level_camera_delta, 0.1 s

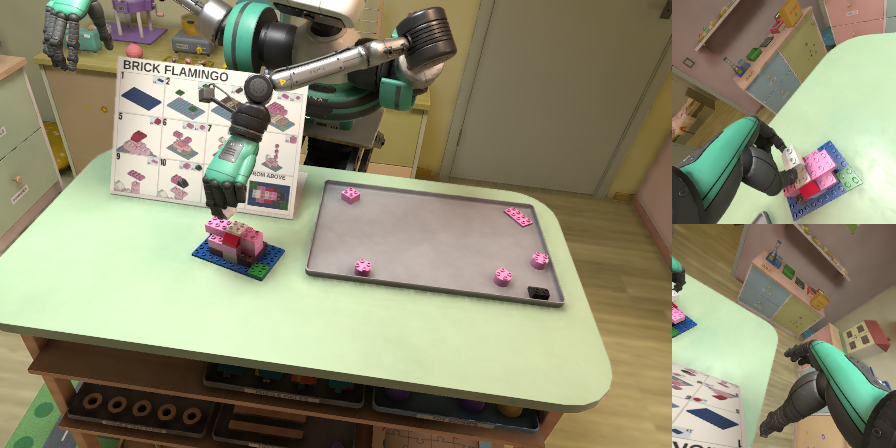R -455 393 964, 0 100 0, -29 0 -96, 96, tips 15 -12 123, 21 106 124, 4 106 125, -13 107 122, -28 104 102. L -164 576 735, 1 100 0, 43 -1 90, 15, tips 15 -24 124, 15 -64 125, 6 -45 63, -10 -43 56, -22 -41 51. Base. Camera 1499, 5 63 77, 100 -7 0

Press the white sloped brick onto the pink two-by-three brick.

R500500500500500500500t500500500 L477523521500497501485t504467488i506531486m500500500r500500500l501501501 B500500500
